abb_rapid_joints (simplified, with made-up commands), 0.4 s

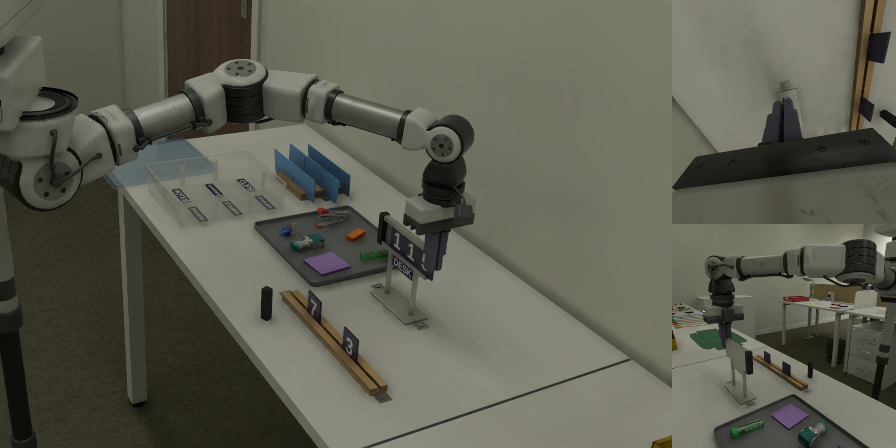R joints -39 102 98 70 76 86 34, 867 43 135, 0 0 -100, -90 -43 0, 3. Torso joints 571. Camera 571 -1238 846, 9 89 -45, 100 -7 7
MoveAbsJ [-38.6,102.0,98.3,69.9,76.0,86.3,34.2], v10, fine, tool0;
g_MoveTo 3.0;
Set_torso [571.5];

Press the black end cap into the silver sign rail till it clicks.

MoveAbsJ [-38.6,102.0,98.3,69.9,76.0,86.4,34.2], v10, fine, tool0;
g_MoveTo 26.0;
